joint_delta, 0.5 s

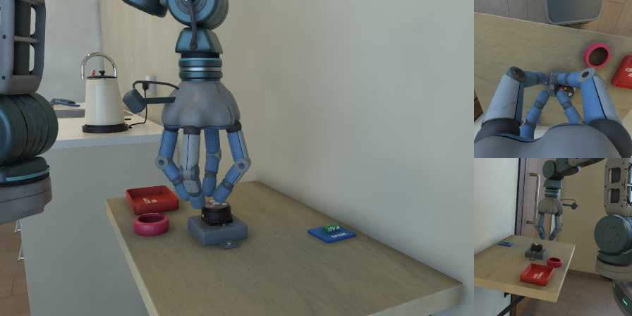R joints -18 67 1 113 0 65 -89, 426 -192 86, 1 0 -100, 77 64 0, 32, tips 0 -28 157, 25 0 157, 0 24 156, -23 0 156. Torso joints 541. Base. Camera 127 -651 250, 60 77 -21, 79 -62 0

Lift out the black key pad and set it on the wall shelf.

R501501499501500500498486t500508500i493500501m500493501r506500501 B500500500
